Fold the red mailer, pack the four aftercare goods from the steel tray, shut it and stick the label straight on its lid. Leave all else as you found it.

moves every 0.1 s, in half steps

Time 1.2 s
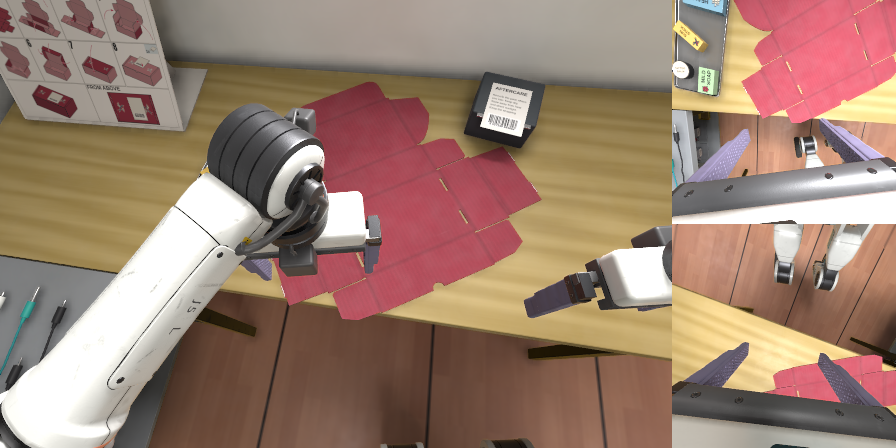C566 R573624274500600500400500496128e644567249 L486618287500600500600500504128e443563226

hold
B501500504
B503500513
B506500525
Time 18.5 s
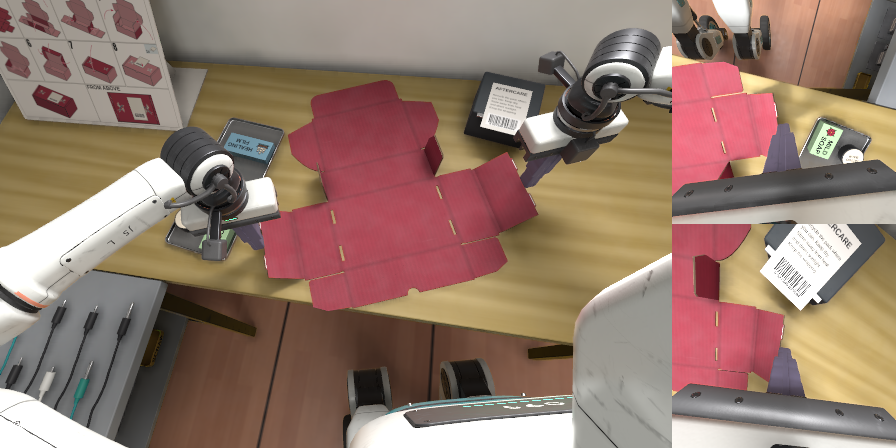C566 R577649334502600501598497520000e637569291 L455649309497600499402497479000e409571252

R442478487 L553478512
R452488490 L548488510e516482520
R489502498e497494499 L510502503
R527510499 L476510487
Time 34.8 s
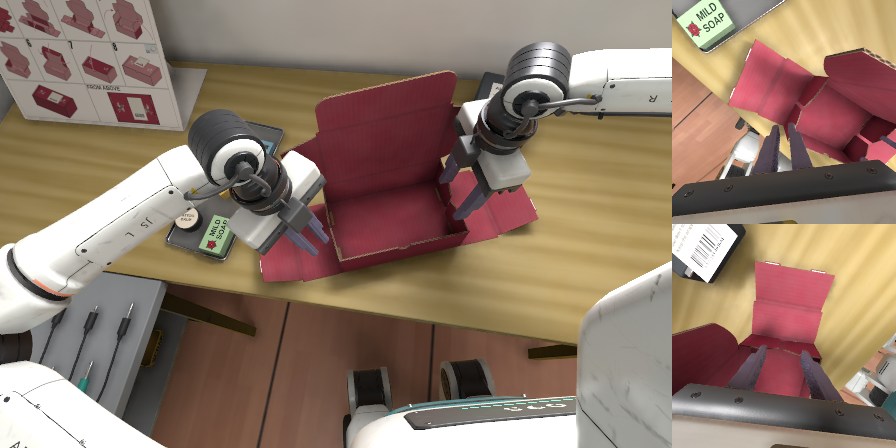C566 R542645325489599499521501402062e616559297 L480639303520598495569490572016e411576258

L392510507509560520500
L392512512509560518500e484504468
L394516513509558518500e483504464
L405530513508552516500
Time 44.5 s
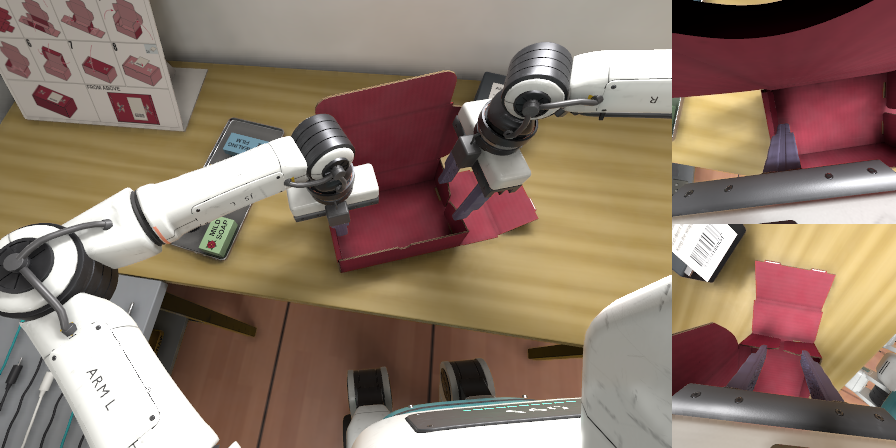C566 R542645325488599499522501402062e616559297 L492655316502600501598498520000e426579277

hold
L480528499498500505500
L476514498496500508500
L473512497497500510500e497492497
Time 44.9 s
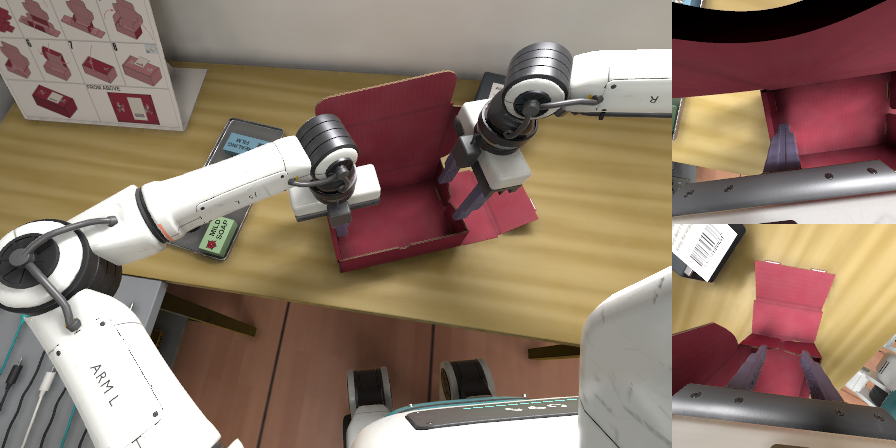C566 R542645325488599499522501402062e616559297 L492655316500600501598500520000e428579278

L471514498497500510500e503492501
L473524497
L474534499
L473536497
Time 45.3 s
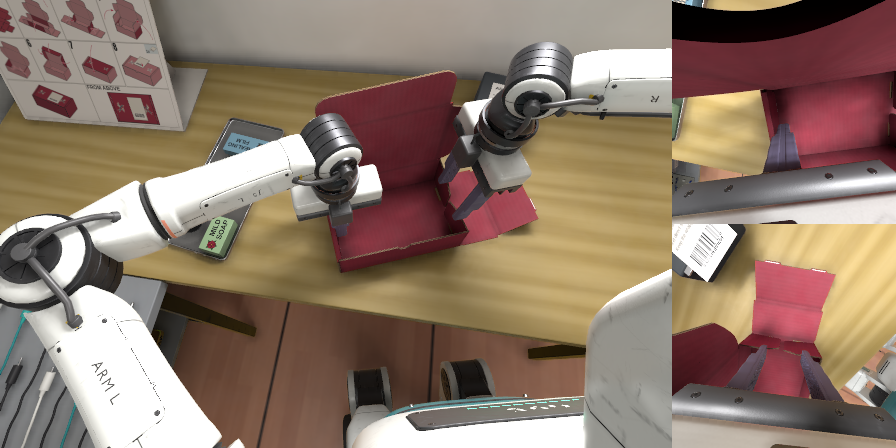C566 R542645325488599499522501402063e616559297 L492655316498600500598502520000e428578279

L473536497
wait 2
L480542499498500501500
L485546501499500496500
L485548501
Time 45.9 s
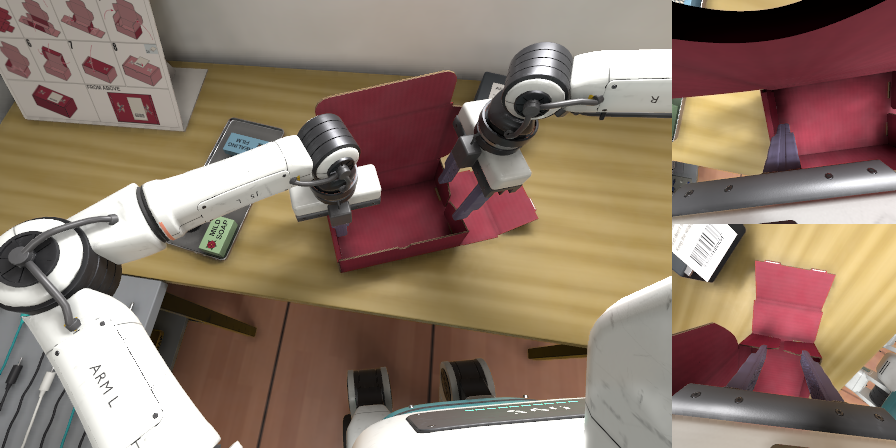C566 R542645325488599499521502402063e616559297 L492655316500600501598500520000e428578278

hold
hold
hold
R504530499497500497504 L492508501
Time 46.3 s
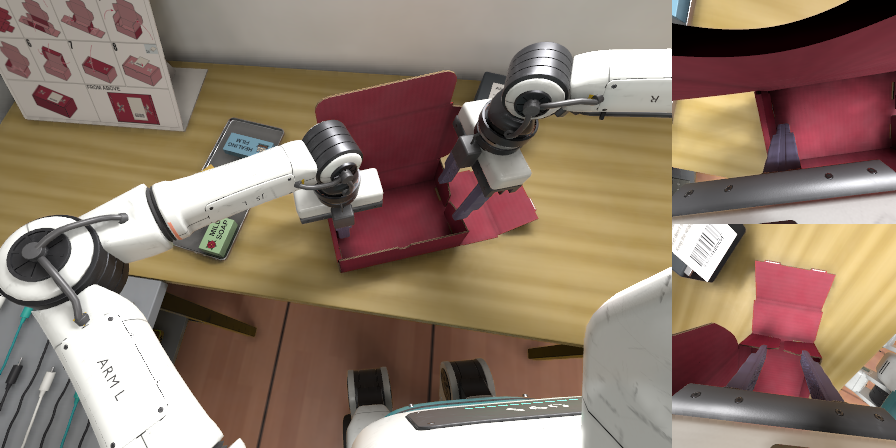C566 R542645325488599499521501402063e616559297 L493659316500600500598500519000e429580279

R503526497 L505496502499500498500
L508476504502500493500
R502526495 L501460502503500490500
L489472500501500491500
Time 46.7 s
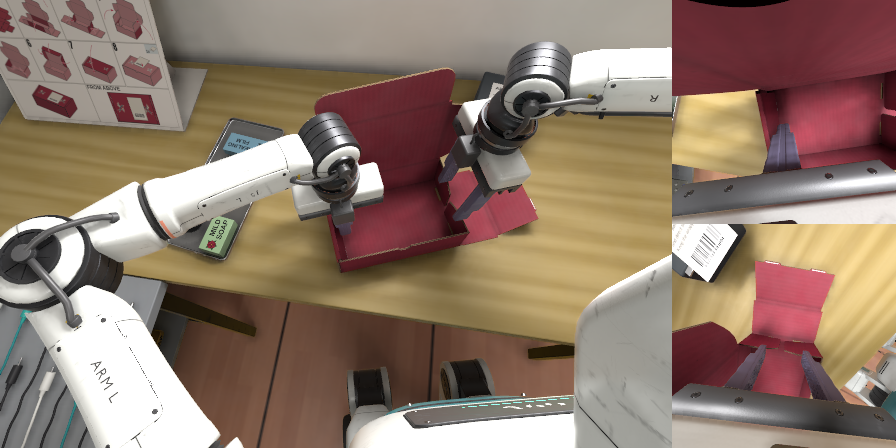C566 R542644325489599499521501402066e616559297 L494654316503600501598497520000e427578278

L480496499499500492500
L480514499499500498500
R503528497 L480524499498500507500
L473530497495500517500
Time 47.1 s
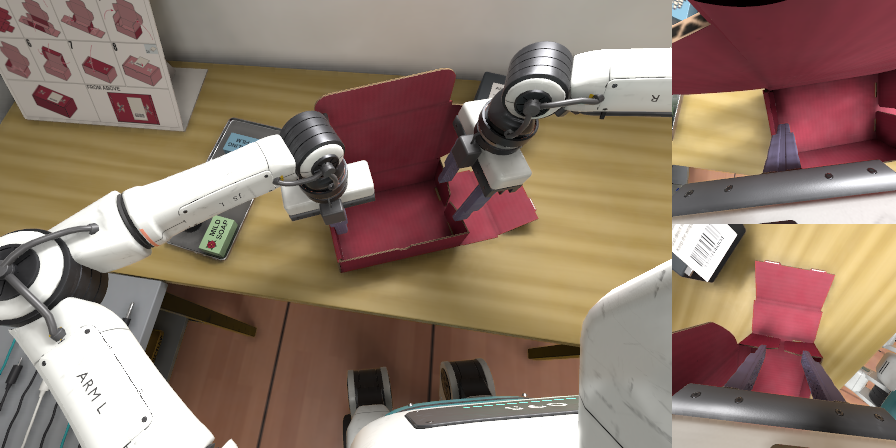C566 R542644325488599499521501402066e616559297 L492653316506600502598494519000e425579275

L469534496494498524500
L471540496
L473546497
L475546496
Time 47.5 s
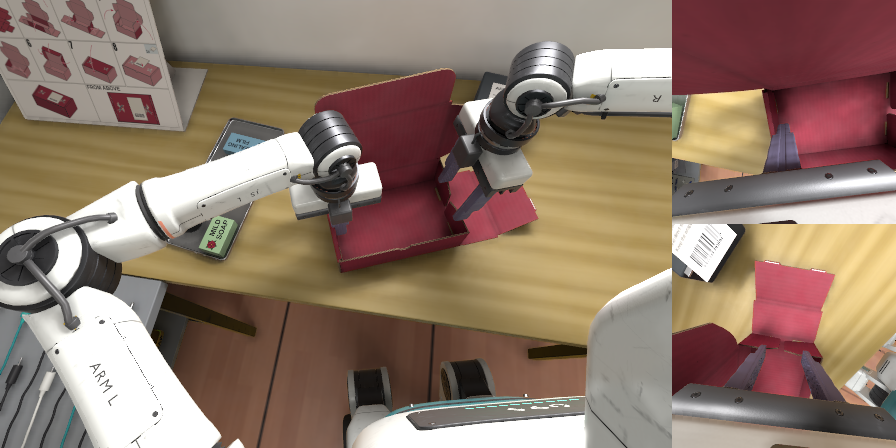C566 R542644325488599499521501402066e616559297 L492654316498600501598502520000e428578278

hold
hold
hold
hold
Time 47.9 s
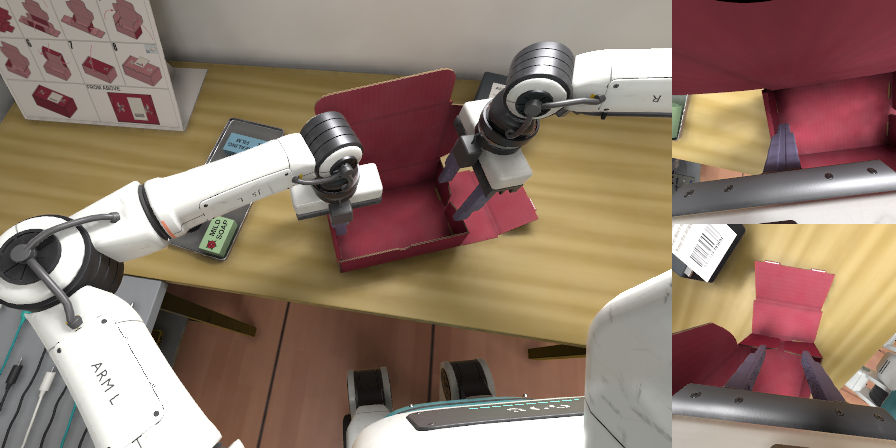C566 R542644325488599499521501402066e616559297 L492654316497600501598503520000e428578279

hold
L484538497500500487500
L492536501502500471500
L498538501504500464500
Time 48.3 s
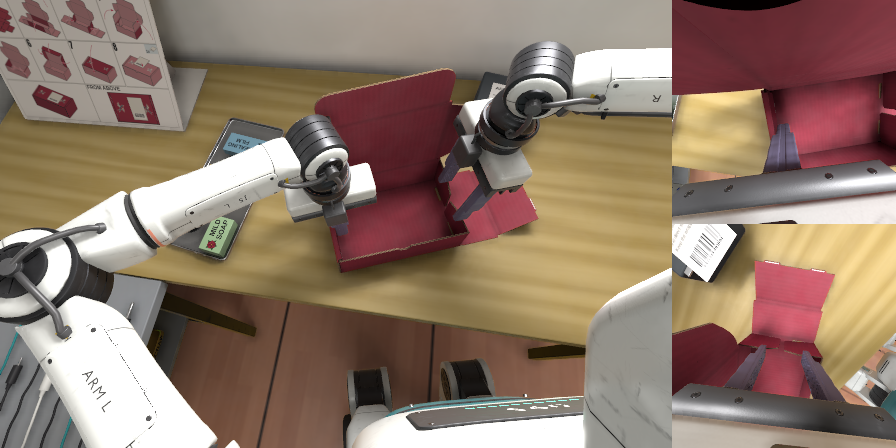C566 R542644325488599499521501402066e616559297 L493654316508600502598492520000e424580275

L501542502505500468500
L498550501503500478500e469530467
L496558499500500487500e486524484
L493560498
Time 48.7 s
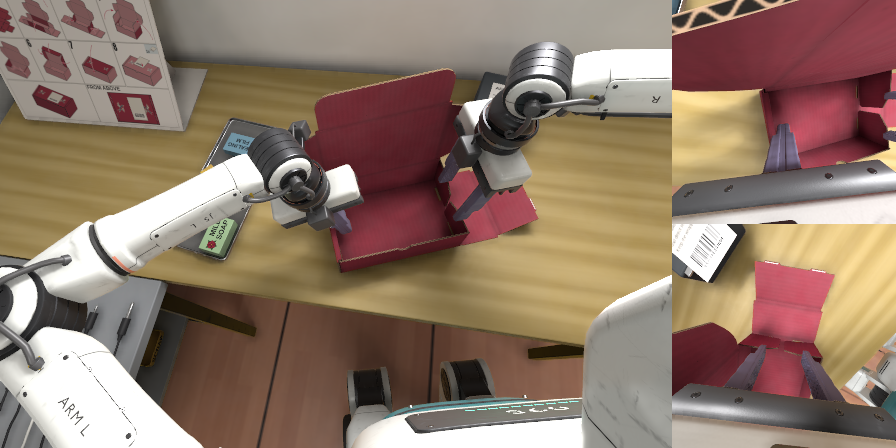C566 R542644325488599499521502402066e616559297 L494654316524597507595475519000e417583268

hold
hold
R503494497 L496540499495500493500
R508466499497492497460 L497526499496500489500
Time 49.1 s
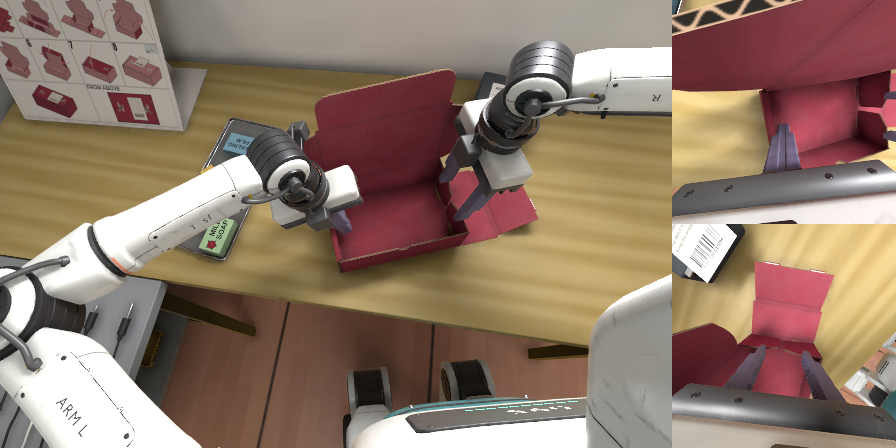C566 R543644324489599498521500402067e616558297 L494654316526596507594473519000e417583268

R528464513503462497460 L498522501498500490500
R559484521505430496460 L498524501
R574498526503416497460
R576502528505414496500
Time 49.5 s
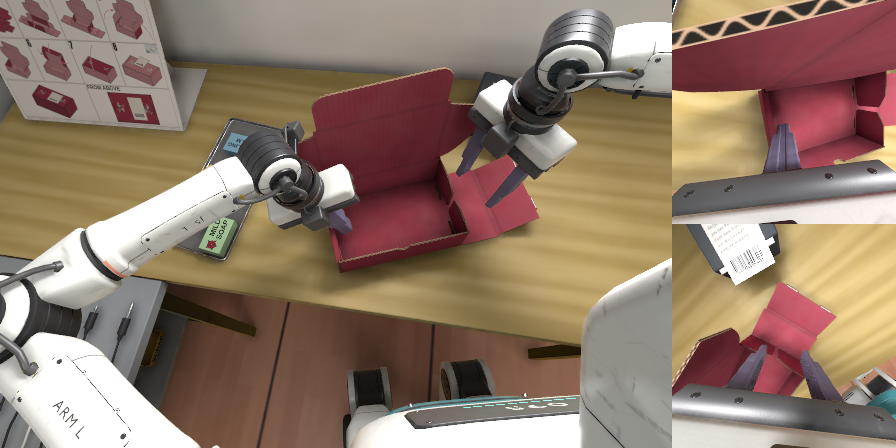C566 R554639327492600496561502421052e624560295 L495653316529595507593470519000e415584266

R574504526505412496460
R575508524505412496470
R576512521505412496500
R573516520507414495500
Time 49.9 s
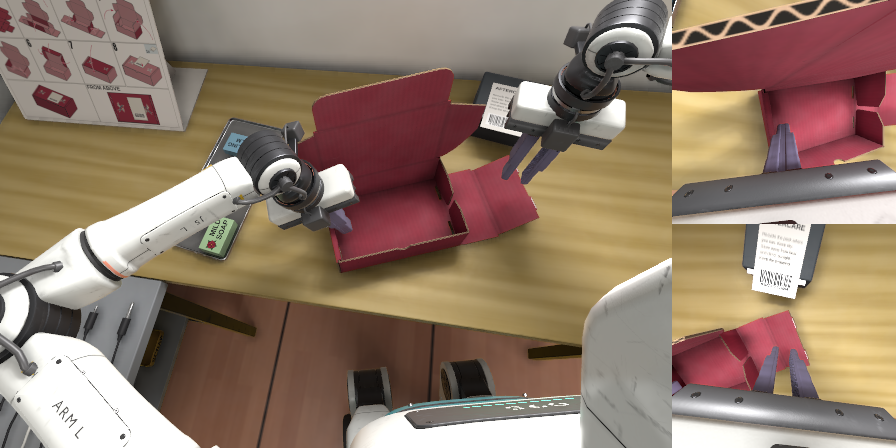C566 R571640332497600497597502475010e634565292 L495653316529595507593470519000e415584266

R566534518505424496500
R556554514503440497500
R531578508501466497500
R503586503501488497500e496528508
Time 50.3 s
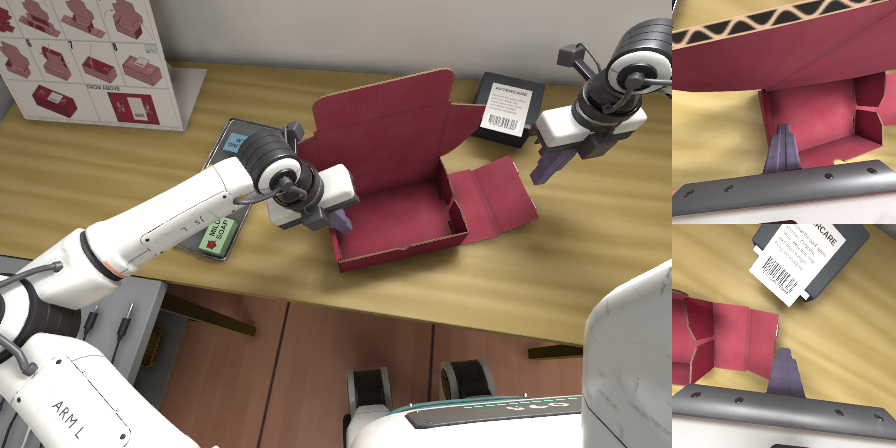C566 R582650334499600500598501519000e641571290 L495653316529595507593470519000e415584266

R478548497
R459494494
R443464491
R432462489501500502500
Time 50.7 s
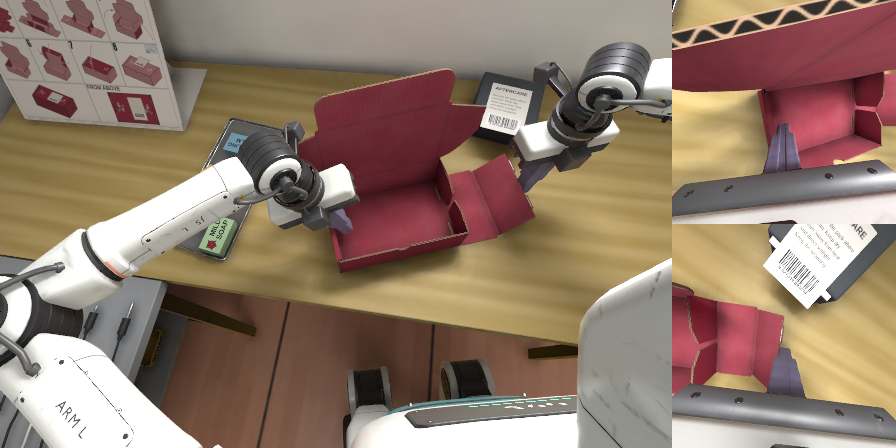C566 R575652333501600500598499520000e636571292 L495653317529595507593470519000e415584266

R427476493512500504500
R431484498522500507500
R434472501524502519500
R435456502522502532500
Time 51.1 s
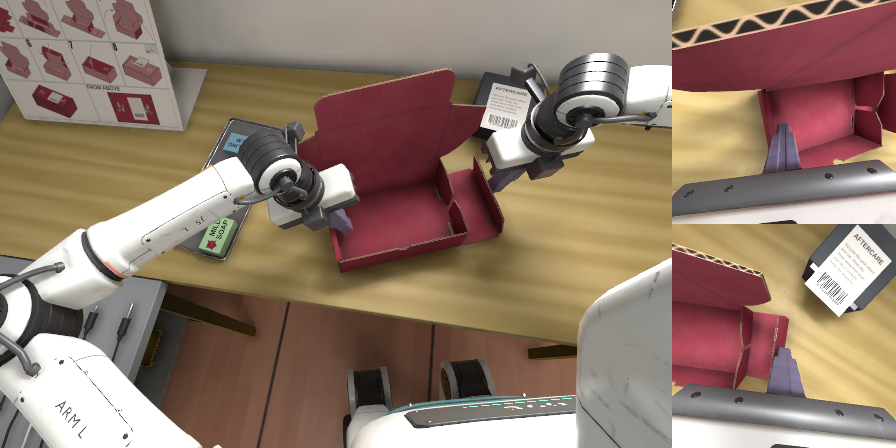C566 R561646331494599513598503520000e633567293 L495653316530595507593470519000e415584266

R435460498511502536500e528498483
R433474492499500532500
R430490489494500525500
R432500489495500521500
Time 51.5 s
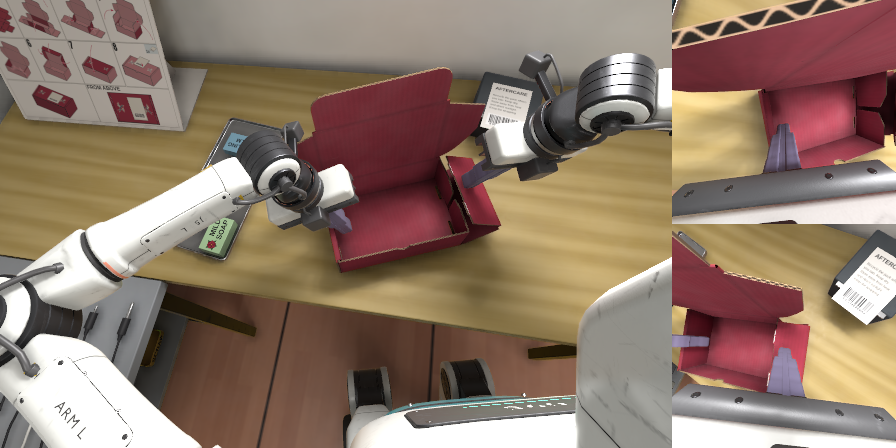C566 R546640330471594517595525519000e635568292 L495653316529595507593470519000e415584266

R429508487496500512500
R431514487
R452526492502500493500
R480532499503500486500
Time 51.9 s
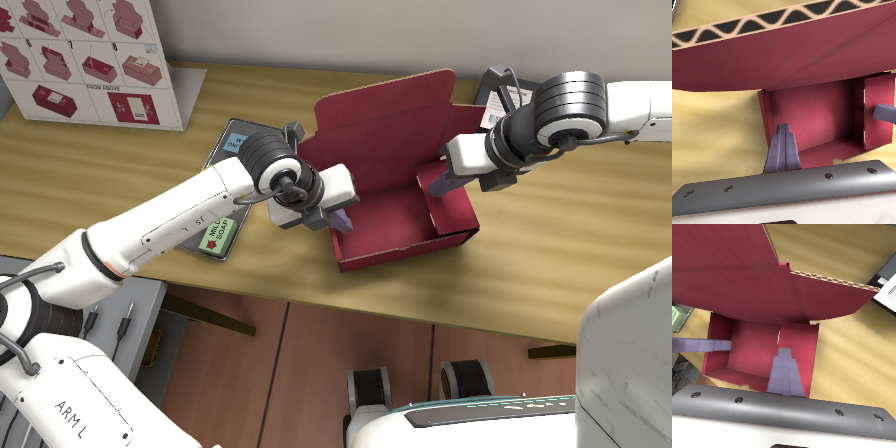C566 R533642327468593517594528519000e626569297 L495653317530595507593469519000e415584266

R496524501
hold
hold
hold
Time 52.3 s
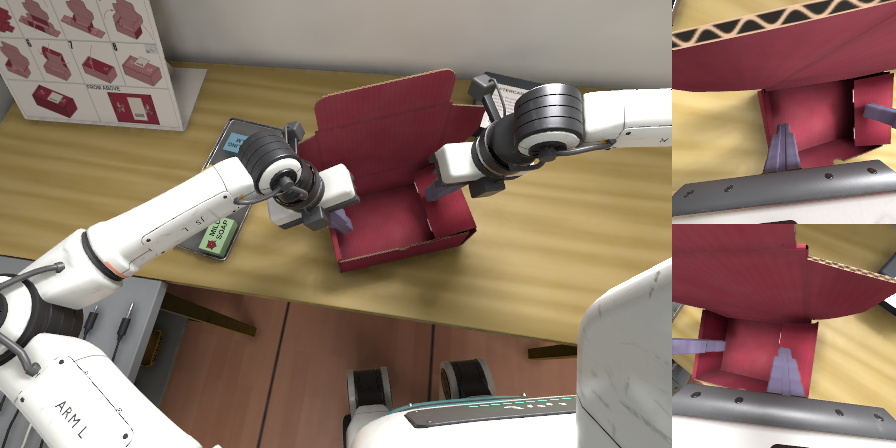C566 R533645327472594518595524519000e623569298 L495653317530595507593470519000e415584266

R506518504500500489500
R515532505503500480500e469488507
R526534507503500480500
R540536511502502482500
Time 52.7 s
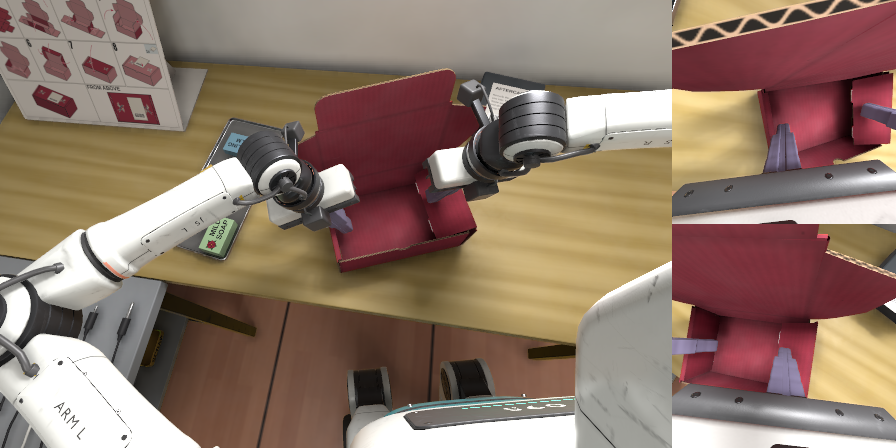C566 R534647327480596520597516521000e619566299 L495653317530595508593469519000e415584266

R545538511501502485500
R547542513499502485500
R549550512
R552558513499504481500
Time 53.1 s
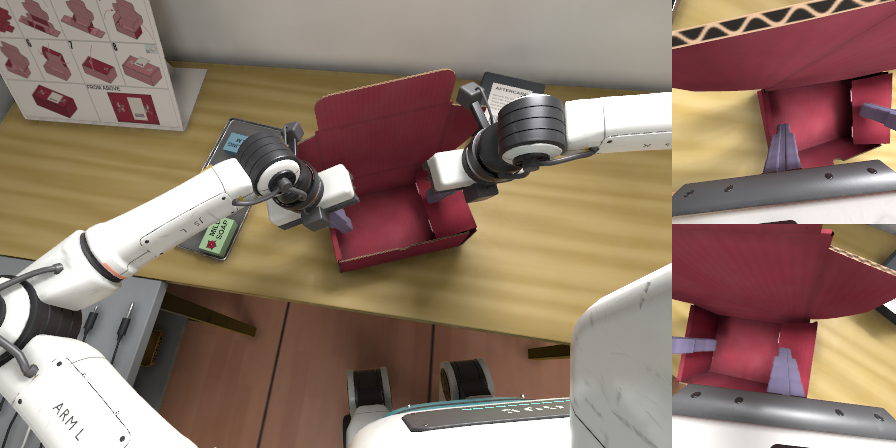C566 R534647327479596521596516521000e620567299 L495653317530595508593469519000e416584266

R556562514501504468500
R563566515504504458500
R502506506498500501510 L502504506498500501500
R502504506495500510505
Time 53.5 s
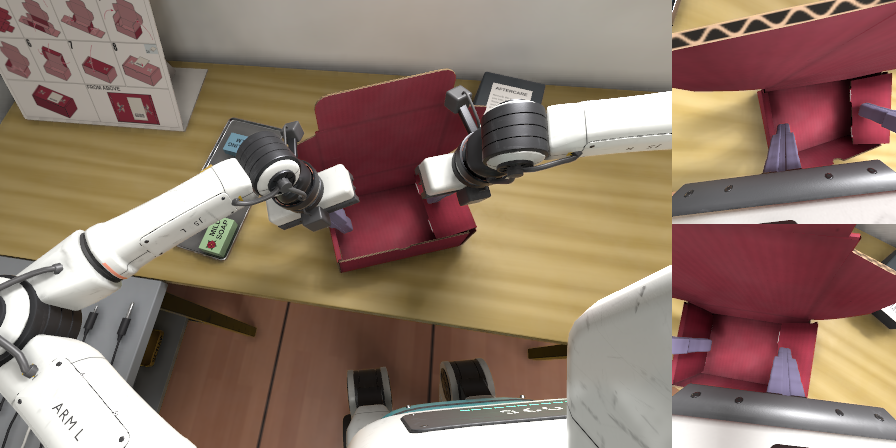C566 R534647327484596522597512521000e617566299 L495653317530595507593470519000e416584267

hold
R505510507 L496508501
L496508501
R505510507
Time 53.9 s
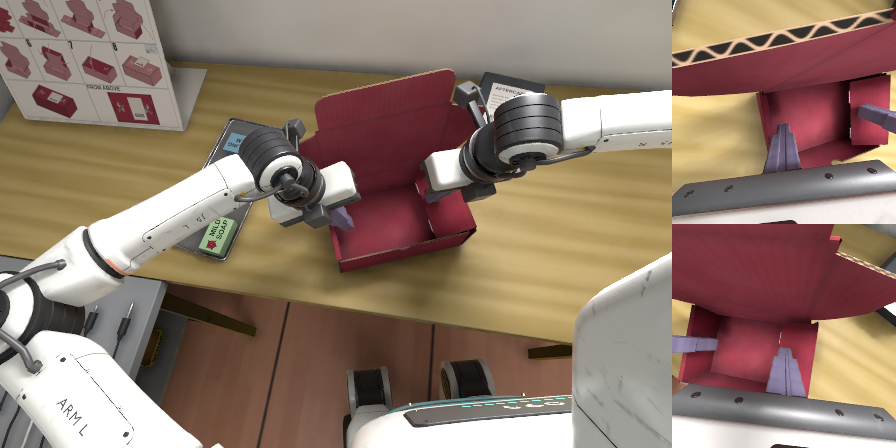C566 R533646327481596521597515522000e618566299 L495653317530595508593469519000e416584267

R499502504498502501500 L496516499497500499500
R494496502496504506500 L496524499
R487500500496504506500
R484508497498500505500
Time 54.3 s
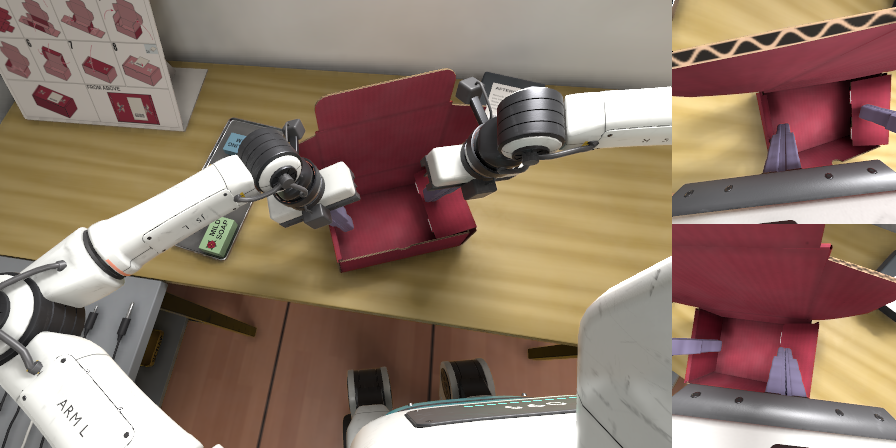C566 R532645327479596519597518519000e618567299 L495653317530595507593469519000e416585266

R491516499
R501518502
hold
R503506501 L496522501
